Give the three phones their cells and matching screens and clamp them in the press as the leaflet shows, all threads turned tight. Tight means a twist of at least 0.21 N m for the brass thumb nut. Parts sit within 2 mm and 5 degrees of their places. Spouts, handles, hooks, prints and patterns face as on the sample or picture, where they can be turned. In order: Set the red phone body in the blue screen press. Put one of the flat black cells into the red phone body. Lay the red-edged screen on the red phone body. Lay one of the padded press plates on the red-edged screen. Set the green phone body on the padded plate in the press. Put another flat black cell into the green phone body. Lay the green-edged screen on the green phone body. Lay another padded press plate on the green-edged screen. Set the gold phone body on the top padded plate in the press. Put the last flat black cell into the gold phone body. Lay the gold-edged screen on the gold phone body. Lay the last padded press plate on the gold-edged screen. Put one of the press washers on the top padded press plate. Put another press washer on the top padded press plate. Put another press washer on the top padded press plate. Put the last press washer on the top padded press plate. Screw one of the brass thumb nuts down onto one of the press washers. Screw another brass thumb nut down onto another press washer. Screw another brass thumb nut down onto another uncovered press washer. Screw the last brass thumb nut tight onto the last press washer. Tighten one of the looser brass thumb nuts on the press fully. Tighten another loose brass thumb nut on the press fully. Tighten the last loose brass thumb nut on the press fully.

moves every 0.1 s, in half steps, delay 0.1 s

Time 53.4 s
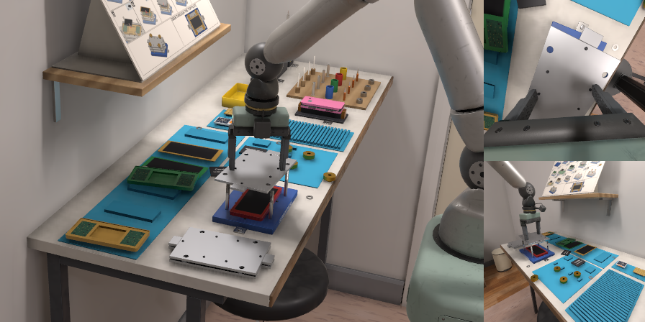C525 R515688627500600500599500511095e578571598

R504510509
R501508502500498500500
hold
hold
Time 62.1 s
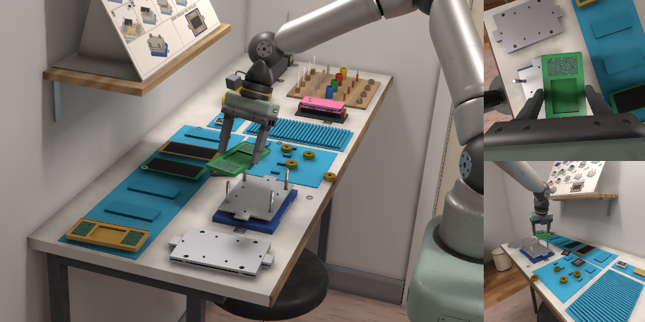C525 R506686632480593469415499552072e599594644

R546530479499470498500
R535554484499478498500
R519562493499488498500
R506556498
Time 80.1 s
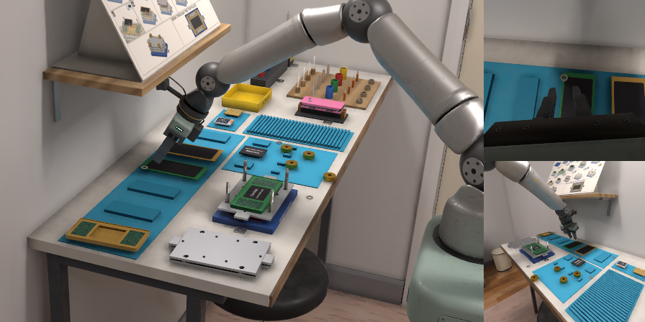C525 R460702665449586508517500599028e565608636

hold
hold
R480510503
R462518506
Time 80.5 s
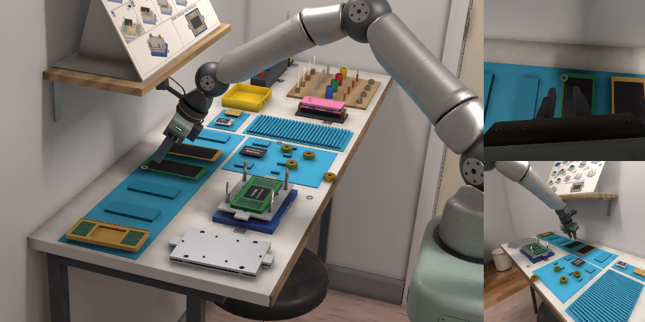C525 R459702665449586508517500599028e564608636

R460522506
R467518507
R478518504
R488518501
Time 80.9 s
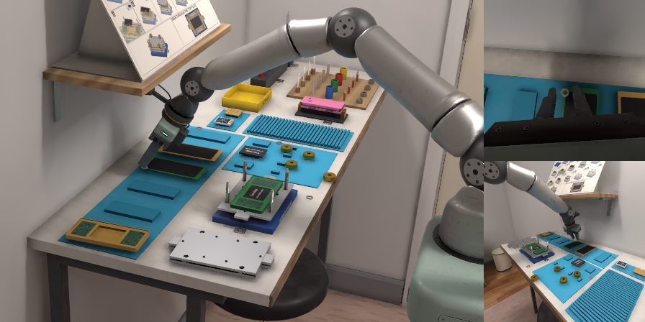C525 R451707666449586508517501599028e558616636

R496510501
hold
hold
hold
hold
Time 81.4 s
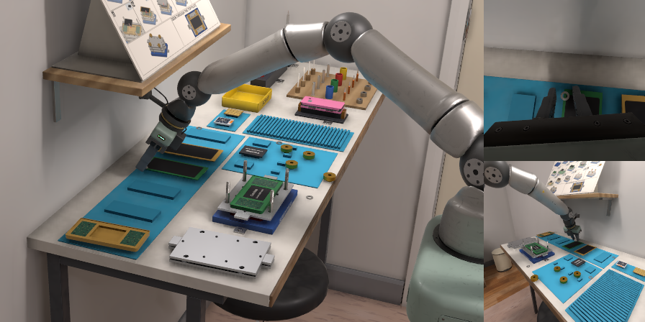C525 R450709666449586508517500599028e557618636

R500500500502500499484
hold
hold
hold
hold
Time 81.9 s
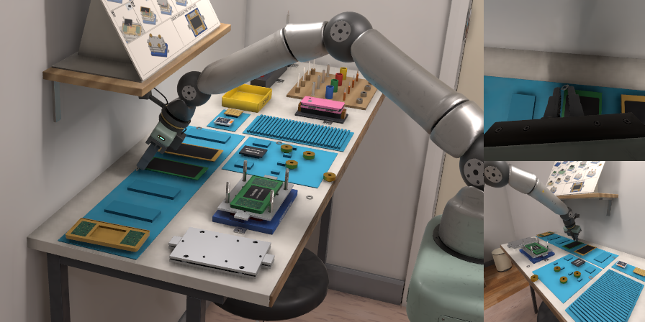C525 R450709666449586509517499599012e556618635

hold
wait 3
R500500500500500500516
hold
hold
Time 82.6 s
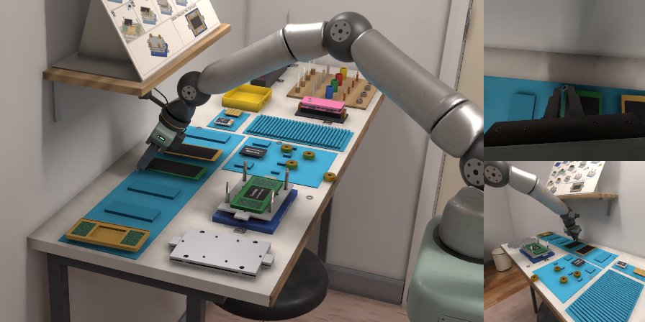C525 R450709666449586509517499599020e556618635

hold
R506492498
R518478497
R530472496
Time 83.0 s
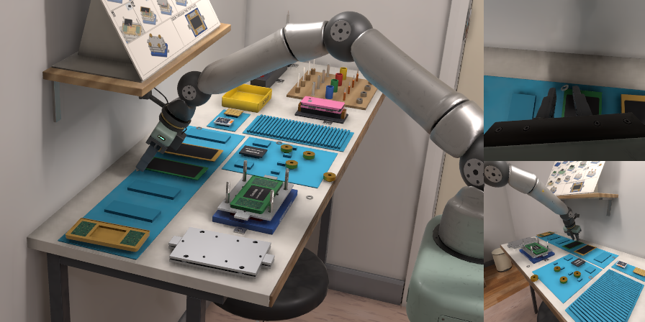C525 R451708666450586509517499599028e557617635

R538476494
R533484493498500501500
R526490495
R516496498
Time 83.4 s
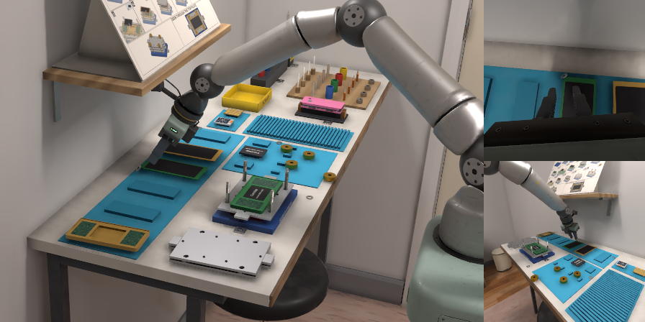C525 R458703665449586509517500599028e563609635

hold
hold
hold
R513502501499506496540
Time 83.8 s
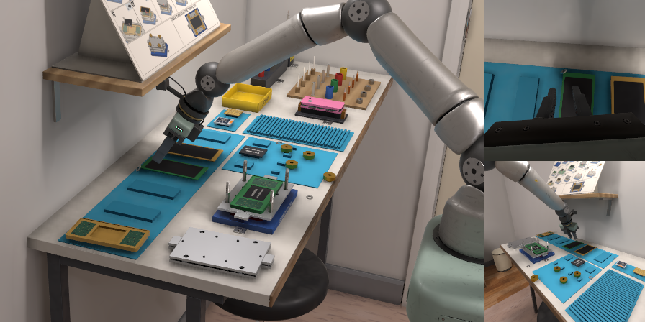C525 R460702665449586509517500599028e564607636

R528502505499510490540
R541502506498514486540
R547504506496516485500
R540502504496516486500
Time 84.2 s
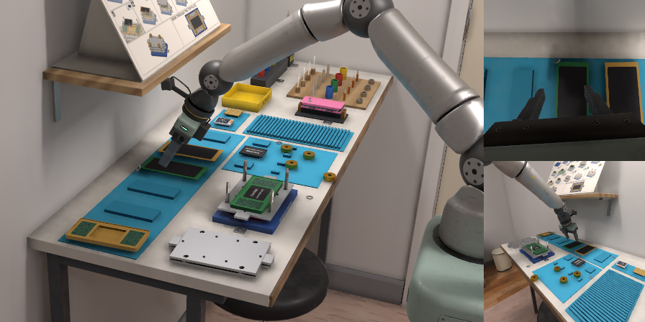C525 R466703666457589511525500597079e564604633

R532502504497512490500
R523502502498508492500
R516502504498506494500
R506500500
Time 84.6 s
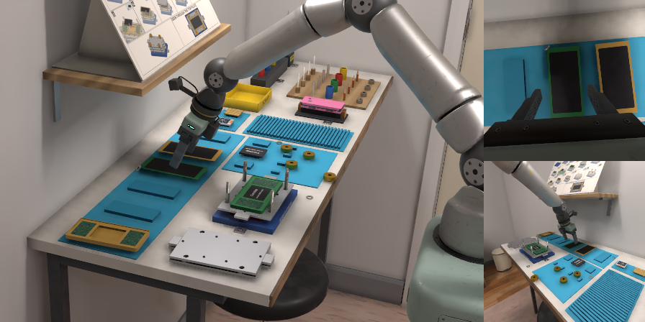C525 R473703667464592513533500594079e565601630

R502500499
hold
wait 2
R485510506
R472518512
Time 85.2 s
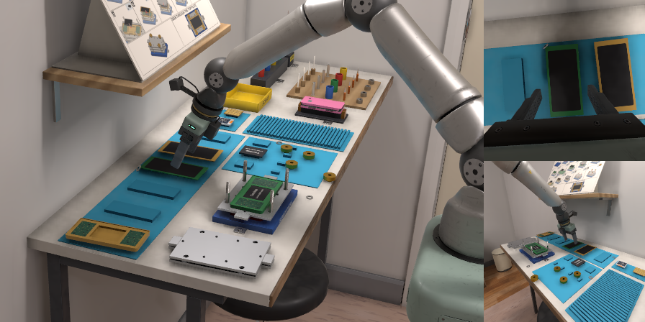C525 R474703667465593513534500594079e565600630

R472524510
R477520508
R485518506
R492514502
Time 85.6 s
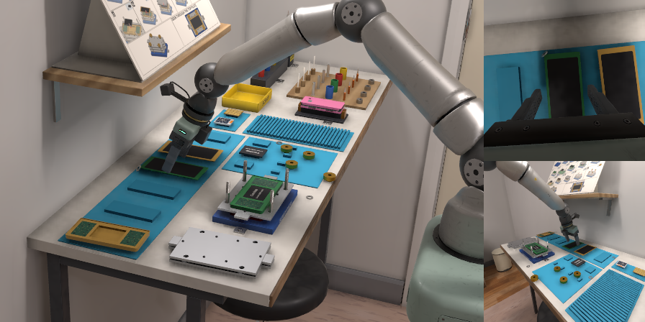C525 R468708669465593513534500594079e560607631

R498508501
hold
hold
hold
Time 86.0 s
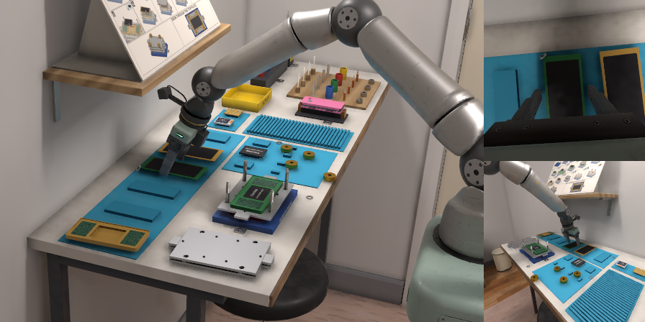C525 R467710669465593513534500594079e559609632

hold
R500500500498500501482
hold
hold
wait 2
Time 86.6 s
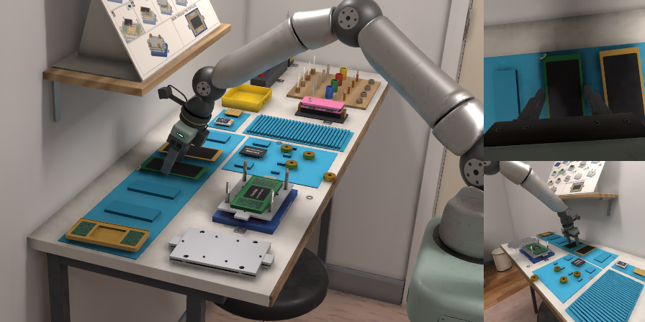C525 R467710669465593512534500594067e559609632

hold
R504500499
R510498497
R517496495
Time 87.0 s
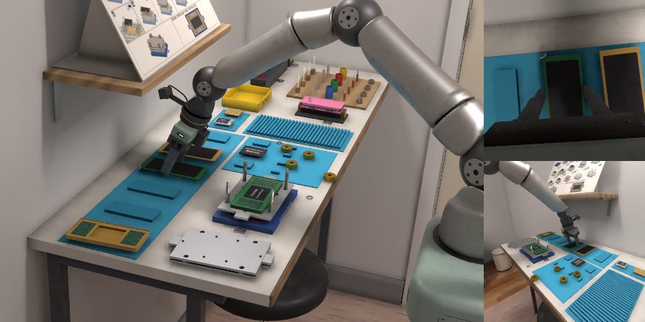C525 R468710669465593512534500594067e560609632

R522492496500502500500
R520486497500510500500
R514474498500520500500
R521468494500530500500e503460466
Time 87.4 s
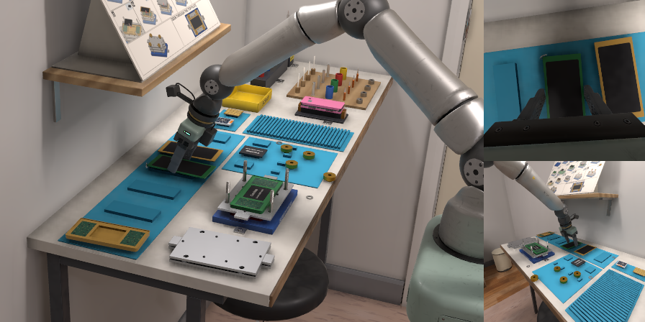C525 R472707668465593514539501592067e562604631

R534468489500536500500
R539468483502538499500
R538468478502538499500
R537468474499538498500
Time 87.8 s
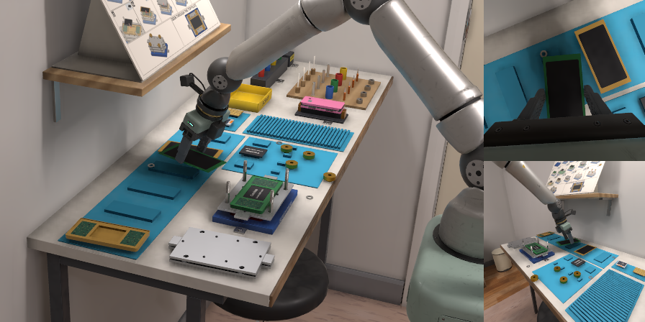C525 R479700665470592524562500578067e562594621

R538468471498538499500
R535470470499538498500
R535472468500538500500
R535474468500538500500
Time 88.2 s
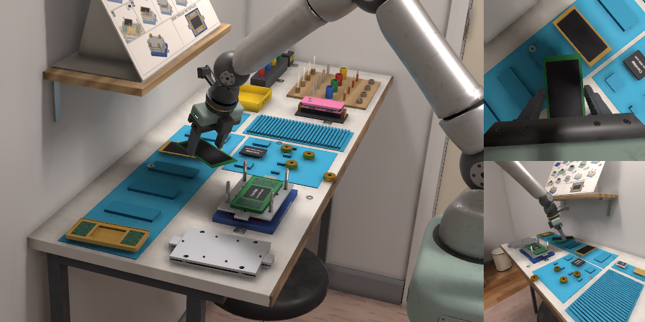C525 R487693659478593531582500557067e562585607

R537478467499538498500
R538486465499538498500
R540494463500538500500
R542498462500538500500
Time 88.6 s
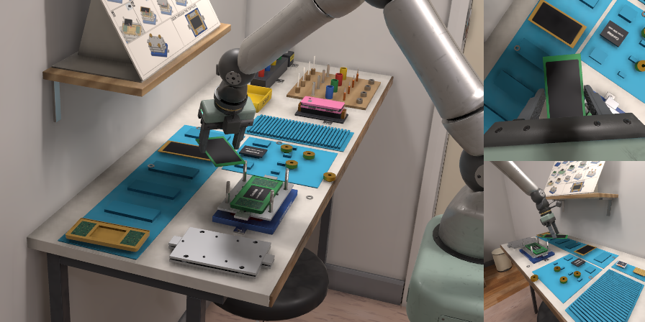C525 R495689651488593535595500530067e563579595

R541500460499538498500
R541500460499536498500
R541500460500536500500
R543500460500538500500
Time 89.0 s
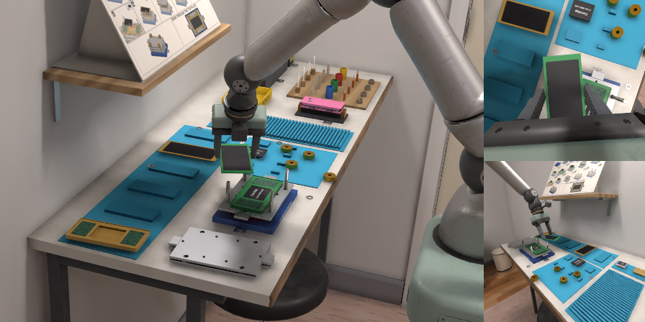C525 R505689643499593537600500502067e564577586

R541502460500538500500e511490479
R541506460500538500500e508492481
R538514463500536500500
R524534475499524498500
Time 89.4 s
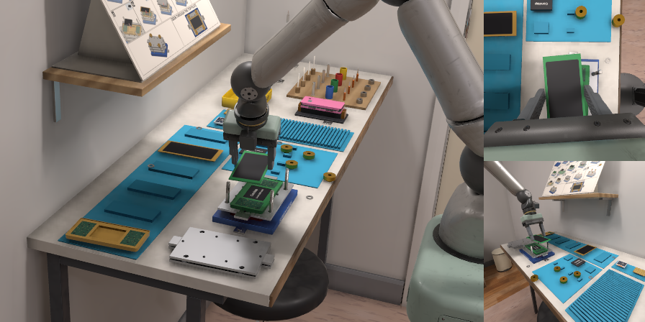C525 R514690634509593536596501473067e566574580

R513554488498512499500
R505550497
R501530498
R500514500
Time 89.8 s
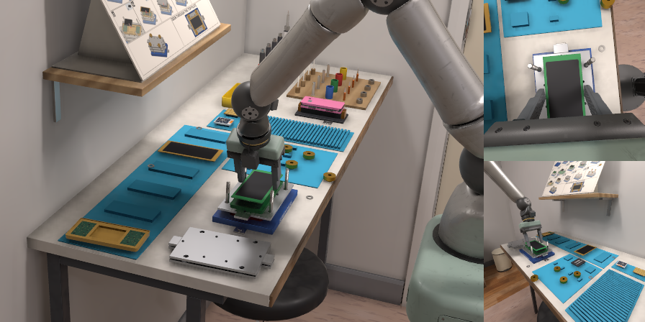C525 R516700631513593534594500465067e561578579

hold
hold
hold
hold
R500502500503500497500
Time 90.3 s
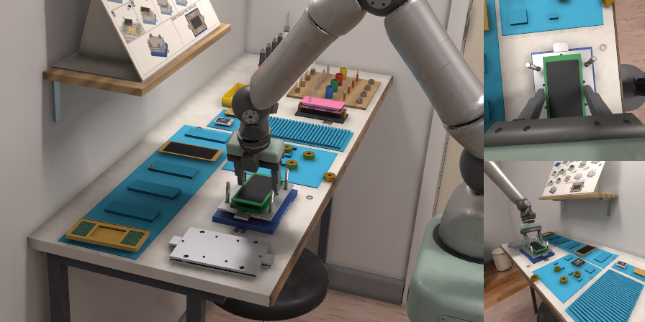C525 R516701631513593534594500465067e560579579

R500504500507500496500
R499506498505500497500
R500506500
hold
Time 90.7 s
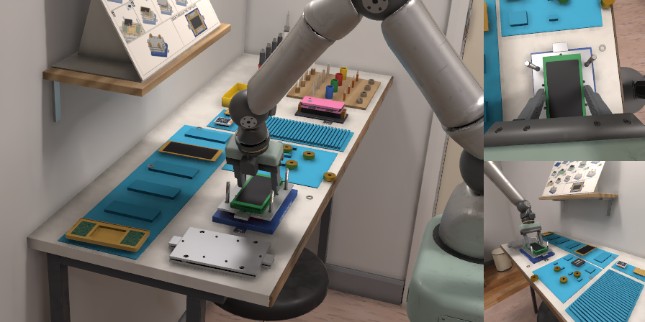C525 R517702631515592537594499465067e558580577

hold
R498500499
hold
R498500499501500502500
R499502498501500504500
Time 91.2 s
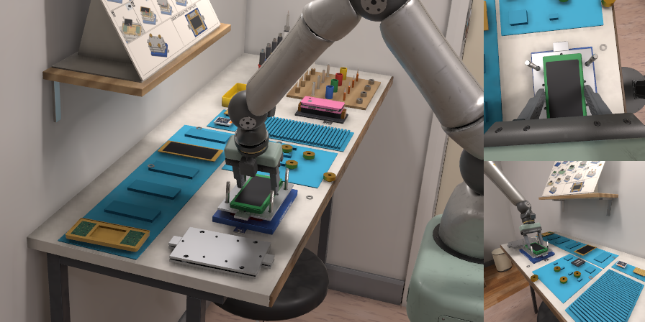C525 R516702631515592537594499465067e557580577

R500502500499498504500
hold
R502500499498500501500
hold
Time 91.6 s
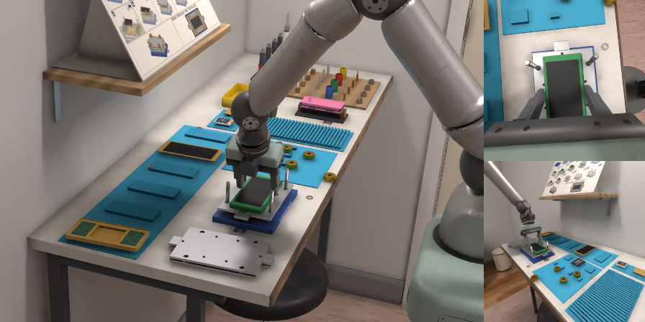C525 R516703631512592537594501466067e558580577

hold
hold
R502500501
hold
R502500501
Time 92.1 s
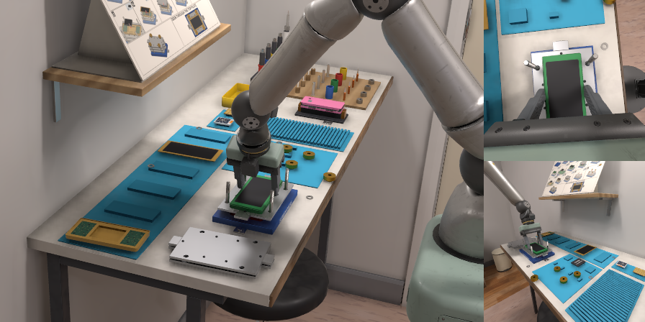C525 R516703631512592537594501466067e558580577

hold
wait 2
R498496499495500503500
R495494497491498506500
R498498501493498506500
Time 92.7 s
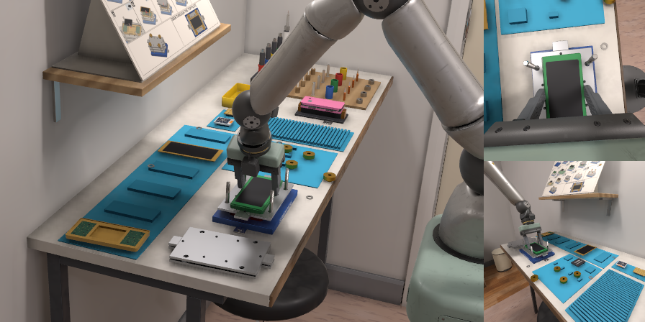C525 R516702631512593535594501466067e559579578

R499504498
R500504500
hold
R502500501
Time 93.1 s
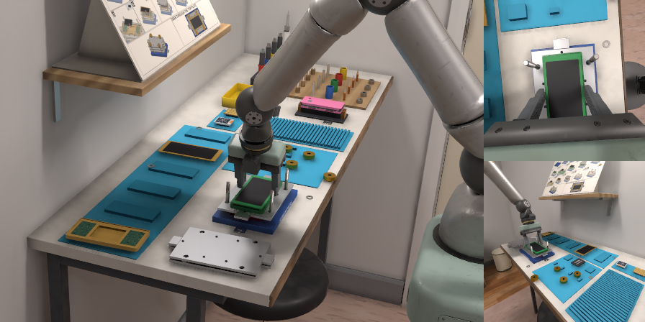C525 R516703631509594533594503466067e560578580

hold
R501500502499500498500
R500500500501500496500
R500502500
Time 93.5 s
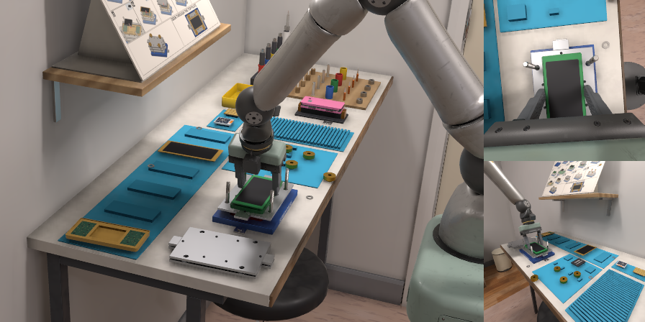C525 R516703631510594533594502466067e560578580

R500500500501500498500
R500500500
hold
R500500500
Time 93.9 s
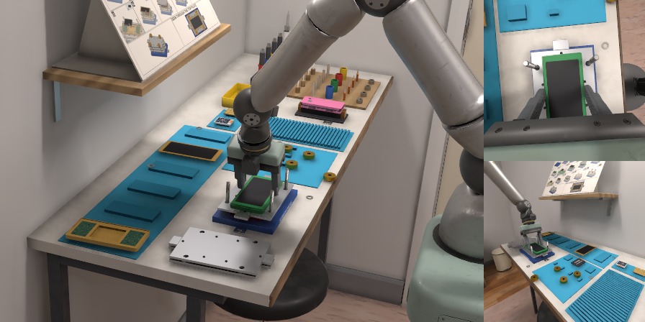C525 R516703631511594533594501466067e559579580

hold
R500500500500500500540
hold
hold
hold
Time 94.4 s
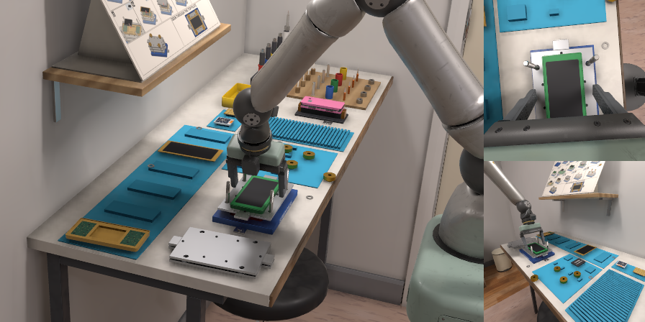C525 R516703631511594533594501466107e559579580

R500496500500502500500
R502476499500510500500
R501454496500520500500
R496444485499528502500
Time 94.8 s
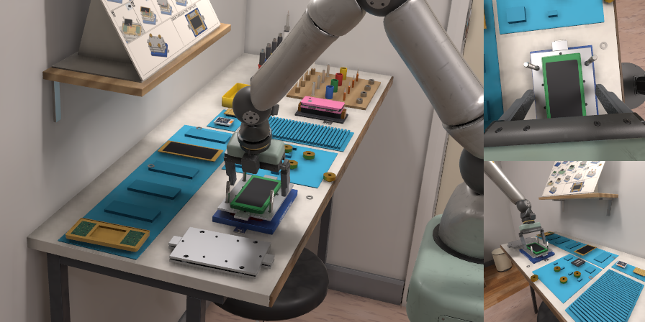C525 R516701631512594533593501463107e560578579

R490448470495534503500
R484466446491536504500
R475486430487534507500
R471498421488534509500
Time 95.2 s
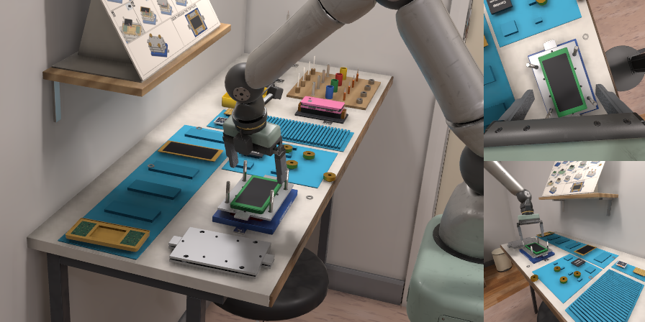C525 R515690624517595526581501442107e565575577

R470500419489534511500
R468502417489532511500
R468506419489532511500
R469516421489534513500
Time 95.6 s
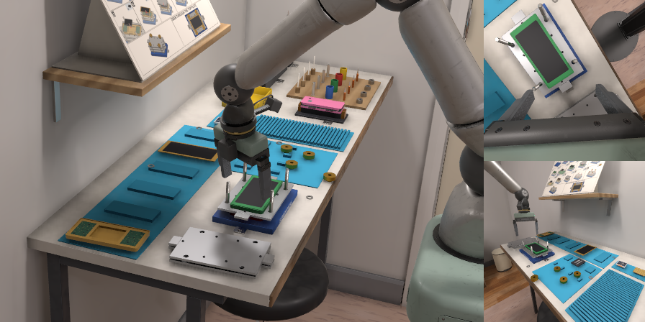C525 R508690606514598513564501423107e565575573

R469524423490534515500
R470532427491534515500
R472536433493532512500
R477538446496528509500
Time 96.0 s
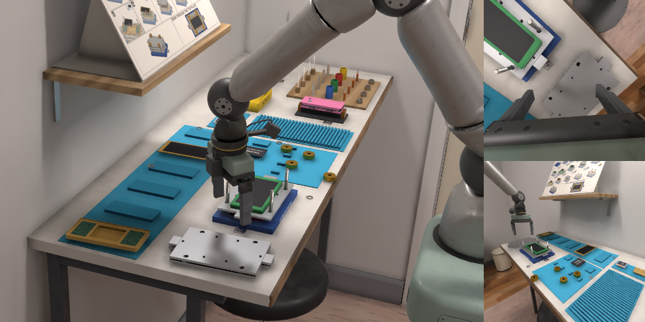C525 R501695589506600503541500409107e563576569

R486536462498524509500e485512490
R492528479498516507500
R496520493499510502500
R498510499
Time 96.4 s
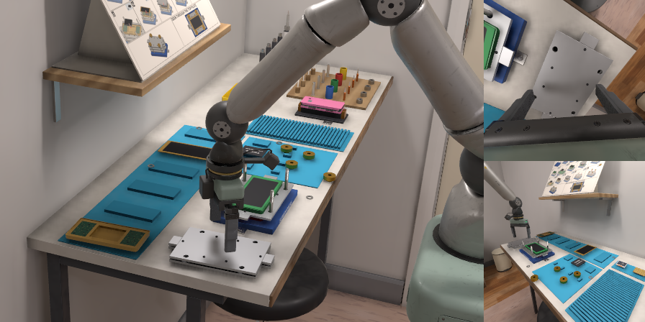C525 R497702580500600500524500403107e559579566

hold
R500500500
R500500500500500500500
hold
hold
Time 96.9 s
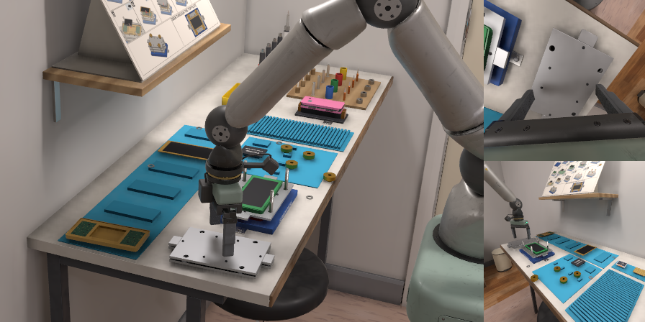C525 R497704580500600500522500402107e558580565

R502514499
R502528499
R500530500
R500520500
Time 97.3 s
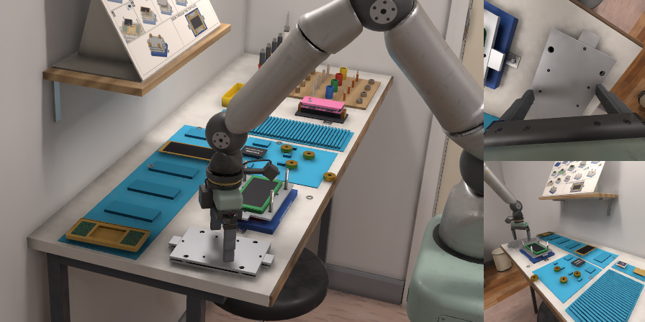C525 R497708580500600500522500402107e556581565

R500510500
hold
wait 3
R500502500500502500484
hold
